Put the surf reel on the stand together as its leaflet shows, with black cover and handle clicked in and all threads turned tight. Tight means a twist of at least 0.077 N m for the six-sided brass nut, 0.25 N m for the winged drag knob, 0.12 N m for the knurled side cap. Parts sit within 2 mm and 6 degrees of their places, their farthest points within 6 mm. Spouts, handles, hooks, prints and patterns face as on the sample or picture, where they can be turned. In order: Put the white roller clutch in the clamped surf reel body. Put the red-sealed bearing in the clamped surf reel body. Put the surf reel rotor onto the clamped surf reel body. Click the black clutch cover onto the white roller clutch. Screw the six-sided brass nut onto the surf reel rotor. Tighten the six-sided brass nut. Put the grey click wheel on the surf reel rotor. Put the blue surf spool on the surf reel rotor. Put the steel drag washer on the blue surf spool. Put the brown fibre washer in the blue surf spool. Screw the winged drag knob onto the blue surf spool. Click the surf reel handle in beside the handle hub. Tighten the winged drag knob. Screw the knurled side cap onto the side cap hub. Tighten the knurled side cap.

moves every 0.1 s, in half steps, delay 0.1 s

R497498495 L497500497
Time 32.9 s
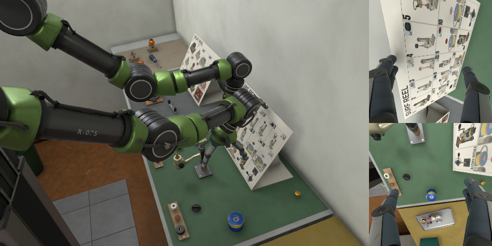C539 R517685423500600500597500525126t500425646i512574647m488574647e470607372 L546676473546588512415548479126t500575645i512426647m488426647e450614448

R506504484504510495500 L481500489497490497500
R522510464507524488500 L455500476494474492500
R534518432514544480500 L417500457486454488500
R533522400518560476500 L385500441482440485500
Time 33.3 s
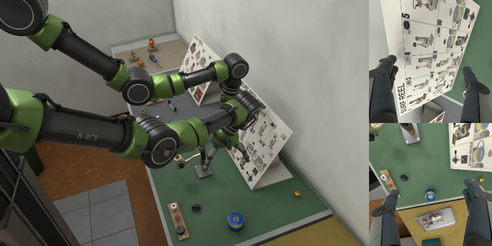C539 R521687419505600503599494513126t500425646i512574647m488574647e467613366 L541677470548587514420550467126t500575645i512426647m488426647e443621446

R516522375519568474500 L364500431476434488500
R491518360519572477500 L356502429475436490500
R463510357518570481500 L354502431474440494500
R440504362517568486500 L355504434471444497500
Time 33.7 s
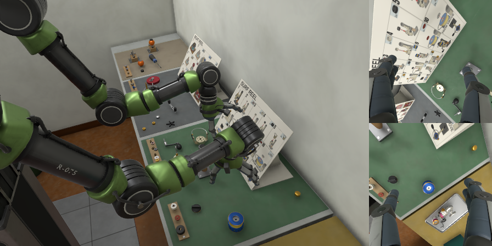C539 R521690398521597508594482472126t500425646i512574647m488574647e450630345 L517676459547586520442547434126t500575645i512426647m488426647e417634440

R420494371515562492500 L356502435472448500500
R405486380515558494500 L358502434472450503500
R395478389513552497500 L359502432472454505500
R387472398513548500500 L359502432471456507500
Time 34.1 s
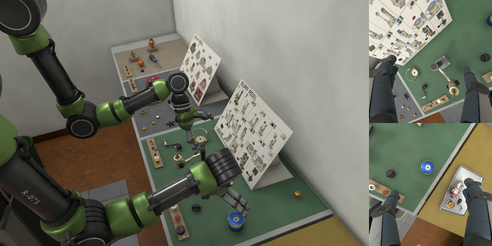C539 R507688377528596508578482440126t500425646i512574647m488574647e424638329 L493677448540589519465534413126t500575645i512426647m488426647e394638434

R382464410512546502500 L357502431470458508500
R377456419512544502500 L360502431470458508500
R386454434510540503500 L373502436471464510500
R402458449509532505500 L394502446475472508500
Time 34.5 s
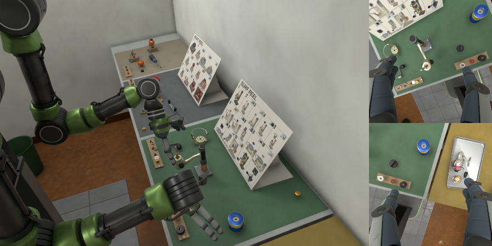C539 R487681363529595507559488421126t500425646i512574647m488574647e398637321 L470677437532594512487517402126t500575645i512426647m488426647e370636429

R434472466506522502500 L428502461482482506500
R466486482503510503500 L461502478492490504500
hold
hold
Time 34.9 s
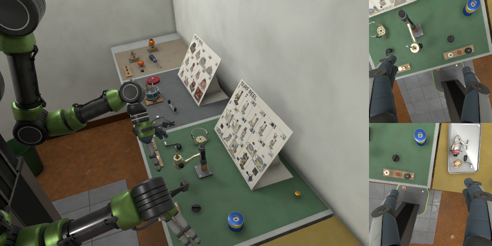C539 R479677359528596507552491415126t500425646i512574647m488574647e388634319 L460677432529595507495509401126t500575645i512426647m488426647e361634427

R500502497500500500500 L500502497
hold
R497502497 L498500496500500500500 B500501500
B503509503
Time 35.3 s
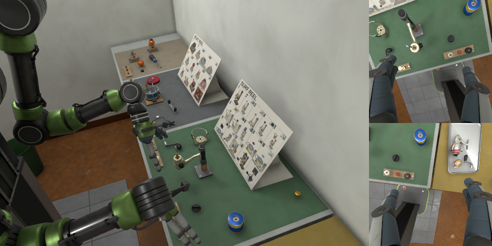C539 R479677359528596507552491415126t500425646i512574647m488574647e388634319 L461677432529596507495509401126t500575645i512426647m488426647e361634427

B509522508
B515537513
B519549516
B522556519
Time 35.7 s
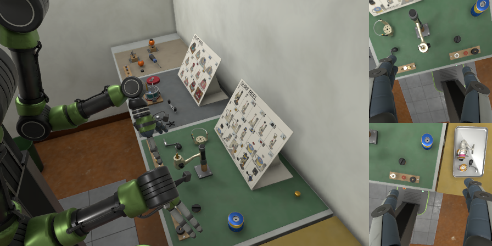C539 R481677374528596509554492417126t500425646i512574647m488574647e391634333 L461677447528596509498510401126t500575645i512426647m488426647e361634440

B522557519
L493500499 B520552518
B516542515
B511529511
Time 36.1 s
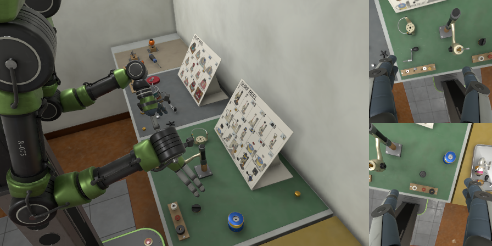C539 R483677405528596509559491419126t500425646i512574647m488574647e395634356 L459677476528596509503509400126t500575645i512426647m488426647e360634462

B506514505
hold
hold
hold
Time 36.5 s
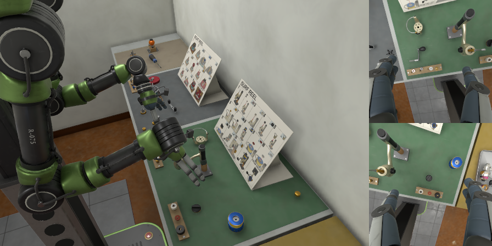C539 R483677408528596510559491420126t500425646i512574647m488574647e396634360 L459677479528596510503509400126t500575645i512426647m488426647e360634466

hold
hold
hold
B502505498
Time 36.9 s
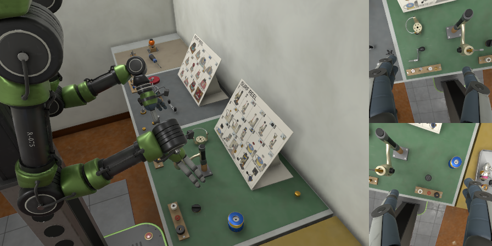C539 R484677408528596510559491420126t500425646i512574647m488574647e396634360 L459677479528596510504509400126t500575645i512426647m488426647e360634465

B506514494
B508520492
B506516494
hold
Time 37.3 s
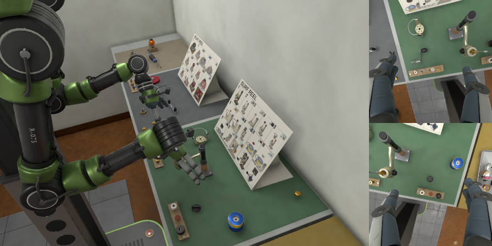C539 R484677412528596510558492419126t500425646i512574647m488574647e396634365 L460677483528596510502510400126t500575645i512426647m488426647e361634471

hold
hold
hold
hold
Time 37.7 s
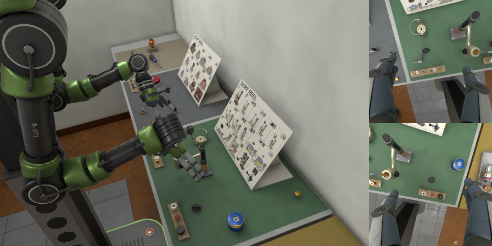C539 R483677412528596510558491419126t500425646i512574647m488574647e395634367 L460677484528596510502510400126t500575645i512426647m488426647e361634472

hold
hold
hold
hold
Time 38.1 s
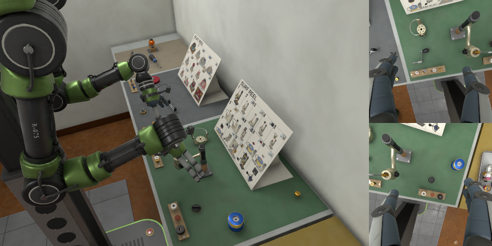C539 R484677413528596509558491419126t500425646i512574647m488574647e396634367 L460677485528596509502509400126t500575645i512426647m488426647e361634472

hold
hold
hold
hold
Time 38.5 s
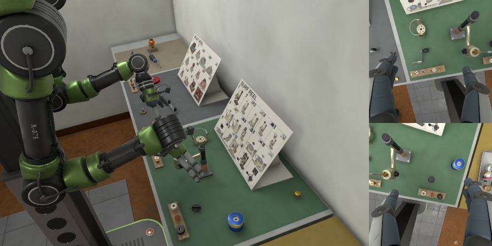C539 R484677413528596509558491419126t500425646i512574647m488574647e396634367 L460677484528596509502509400126t500575645i512426647m488426647e361634472

hold
hold
hold
hold
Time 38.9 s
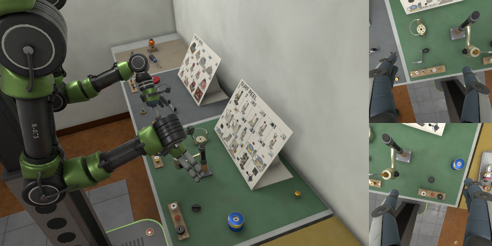C539 R484677413528596509558491419126t500425646i512574647m488574647e396634367 L460677484528596509502509400126t500575645i512426647m488426647e361634472

hold
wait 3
R503528503496494504500t500505500i500495500m500495500 L492524511501510504500t500495500i500505500m500505500
R506558506493486510500t500512500i500488500m500488500 L486552526503522511500t500488500i500512500m500512500
R502592507489478514500i500489500m500489500 L477584541503534517500t500488500i500512500m500512500
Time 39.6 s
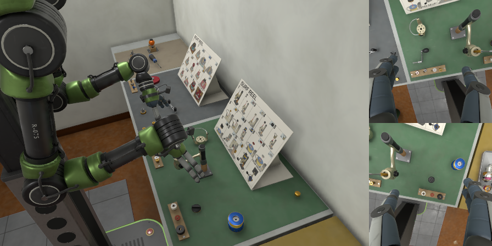C539 R484681413526596508560491421120t500430646i512568647m488568647e398635367 L459680486526596509497510401121t500570646i512432647m488432647e362634472

R492612506488474519500t500511499i500489499m500489499 L470602549503540520500t500489500i500511500m500511500
R473626499488472519500t500511500i500489500m500489500 L460614553503544520500t500489500i500511500m500511500
R456630494489470520500t500511500i500489500m500489500 L452618553503546520500t500489500i500511500m500511500
R436626488489470520500t500512500i500488500m500488500 L443620551503546520500t500489500i500511500m500511500
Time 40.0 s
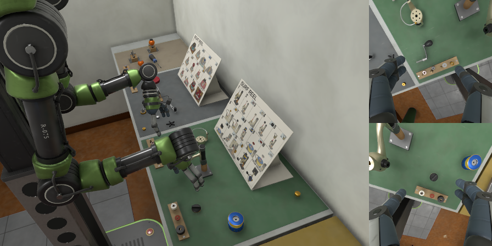C539 R482698414515599505571493430096t500443646i512556647m488556647e403636368 L455696494518598505475510404096t500557646i512444647m488444647e368636472

R425618483489470520500t500511500i500489500m500489500 L437620548505544518500t500489499i500511498m500511498
R423598482490474519500t500511500i500489500m500489500 L434616545503544517500t500489495i500511494m500511494
R432576482493478516500t500512500i500488500m500488500 L434606539502546516500t500489490i500512489m500512489
R454544487496486510500t500512500i500488500m500488500 L441586532497542517500t500487485i500513486m500513486
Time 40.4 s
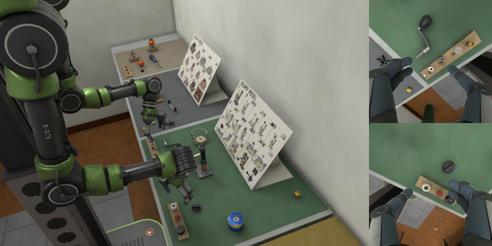C539 R470717411504600501583498444069t500456646i512542647m488542647e405636368 L444716502509600503450508414067t500543643i512459643m488459643e374637472

R476522493t500512500i500488500m500488500 L451566522496536518500t500489488i500511489m500511489
Rt500512500i500488500m500488500 L469538512496522513500t500489493i500510494m500510494
Rt500504499i500497499m500497499 L485518505t500490497i500509498m500509498
Rt500515496i500488497m500488497 Lt500494500i500505500m500505500
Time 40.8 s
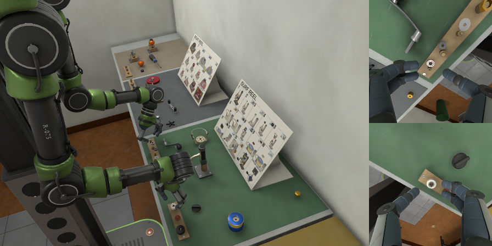C539 R466721410500600500585500448039t500471646i512528647m488528647e405636368 L437727506501600500434500425036t500527630i512474631m488474631e380638475

Rt500503500i500498500m500498500 Lt500495500i500505500m500505500
Rt500513496i500490498m500490498 Lt500498499i500502499m500502499
Rt500498501i500500501m500500501 Lt500491495i500507497m500507497
Rt500507498i500494499m500494499 Lt500496498i500502499m500502499
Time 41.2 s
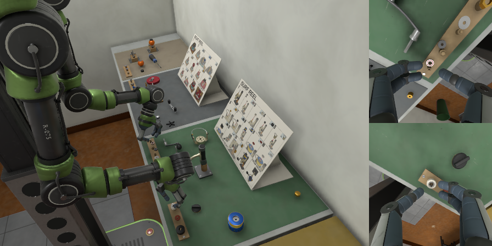C539 R466721410500600500585500447023t500481643i512521645m488521645e405636368 L437727505501600500434500425025t500521628i512479630m488479630e380638475

R499506499t500495502i500502501m500502501 Lt500501501i500500501m500500501
R499516499i500502501m500502501 Lt500500501i500501501m500501501
R499528499501500501500t500494502 Lt500502502i500499501m500499501
R499536501t500497501 Lt500498500i500502500m500502500
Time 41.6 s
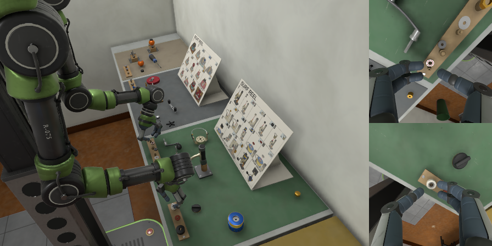C539 R466723410500600500585500447028t500477645i512522646m488522646e406636368 L437727505501600500434500425022t500520628i512481630m488481630e380638475

R499534501 Lt500501501i500500501m500500501
R499526501
R499516499
hold
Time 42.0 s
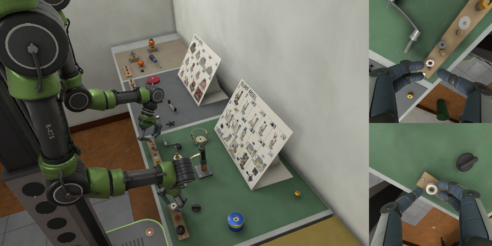C539 R466728410499600500585501447030t500476645i512523646m488523646e408637369 L437727505501600500434500425023t500521629i512481631m488481631e380638475

R499502499
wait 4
L497502500
R496500499
hold
hold
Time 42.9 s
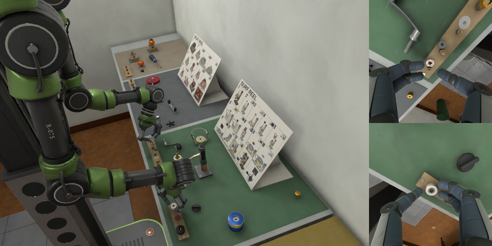C539 R466728410500600500585500447030t500476645i512523646m488523646e408637369 L436727505501600500434500425023t500521629i512481631m488481631e380638475

hold
R497502500t500501500i500499500m500499500 L499510499
R499504499t500504500i500495500m500495500 L499520499501500501500
L499532499
